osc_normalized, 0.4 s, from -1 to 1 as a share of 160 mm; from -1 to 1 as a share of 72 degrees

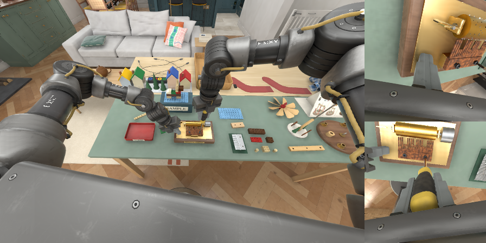R 489 -25 217, 0 0 -100, 47 -88 0, 29. L 476 96 54, 7 -48 -88, 13 -87 48, 0. Base. Head 10 54. Camera 120 13 672, 57 10 -81, 17 -98 0

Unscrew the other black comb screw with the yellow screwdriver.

[0.000, 0.000, -0.044, 0.000, -0.001, 0.054, 1.00, 0.000, 0.000, 0.000, 0.000, 0.000, 0.000, 1.00, 0.000, 0.000, 0.000, 0.000, 0.000]
